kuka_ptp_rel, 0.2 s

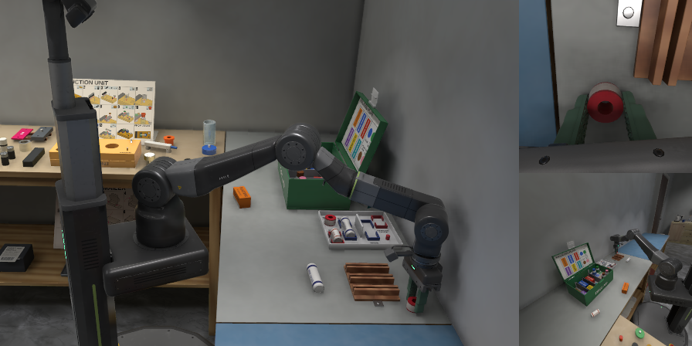R joints 43 73 28 0 79 -28, 557 -557 822, 0 0 -100, 26 97 0, 35. Torso joints 408. Base. Camera -279 -1318 1642, 41 81 -42, 90 -43 4

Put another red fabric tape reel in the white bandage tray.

PTP_REL {A1 -0.11, A2 -2.04, A3 -0.81, A4 0.00, A5 2.84, A6 0.10}
GRIP(29.8)
